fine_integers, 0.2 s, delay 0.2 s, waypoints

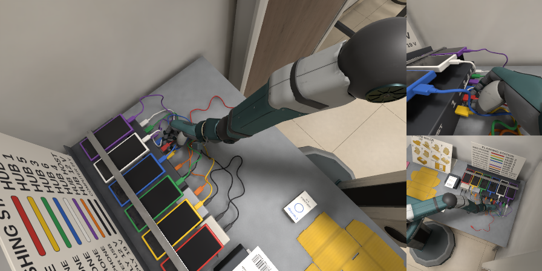R 563 499 42, 4 76 -65, 100 -7 -3, 3, tips 13 36 123, 15 61 125, 7 45 63. Base. Camera 320 502 719, 27 -16 -95, -64 -77 -5
56258,49919,4171,-17802,-16389,-7912,259,1288,3583,12337,1539,6136,12542,692,4547,6281,0,0,0

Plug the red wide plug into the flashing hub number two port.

56248,50102,4160,-17737,-16405,-7899,849,1512,2948,12462,1536,6340,12547,628,4381,7385,18,1,-4
